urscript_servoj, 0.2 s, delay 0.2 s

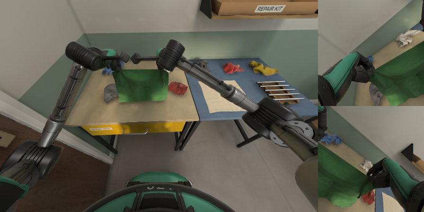R joints 64 24 -59 107 14 -84 59, 583 -7 1001, 34 2 -94, 94 5 34, 0, tips 16 48 122, 23 58 126, 4 55 125, -13 50 121, -27 52 109. L joints 35 30 -20 118 13 -82 32, 581 198 999, 34 1 -94, -94 -5 -34, 0, tips 16 -47 121, 21 -60 126, 4 -52 124, -12 -50 122, -28 -52 109. Torso joints 254. Base. Head 0 46. Camera 134 2 1299, 60 0 -80, 0 -100 0
servoj([1.1211, 0.4102, -1.0354, 1.8668, 0.2381, -1.4716, 1.0280]) # right
rq_move(255) # right
set_thumb([0.016, 0.048, 0.122]) # right
set_index([0.023, 0.058, 0.126]) # right
set_middle([0.004, 0.055, 0.125]) # right
set_ring([-0.013, 0.050, 0.121]) # right
set_little([-0.027, 0.052, 0.109]) # right
servoj([0.6145, 0.5184, -0.3458, 2.0635, 0.2246, -1.4296, 0.5573]) # left
rq_move(255) # left
set_thumb([0.016, -0.047, 0.121]) # left
set_index([0.021, -0.060, 0.126]) # left
set_middle([0.004, -0.052, 0.124]) # left
set_ring([-0.012, -0.050, 0.122]) # left
set_little([-0.028, -0.052, 0.109]) # left
set_torso([0.254])
set_base([0.000, 0.000, 0.0000])
set_head([0.0002, 0.8031])

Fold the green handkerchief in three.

servoj([1.1228, 0.4068, -1.0356, 1.8579, 0.2397, -1.4680, 1.0254]) # right
set_thumb([0.019, 0.069, 0.110]) # right
set_index([0.020, 0.040, 0.119]) # right
set_middle([0.005, 0.047, 0.121]) # right
servoj([0.6169, 0.5172, -0.3455, 2.0554, 0.2268, -1.4259, 0.5548]) # left
set_thumb([0.019, -0.067, 0.110]) # left
set_index([0.020, -0.040, 0.118]) # left
set_middle([0.005, -0.046, 0.121]) # left
set_ring([-0.012, -0.051, 0.122]) # left
set_base([-0.001, 0.000, -0.0002])
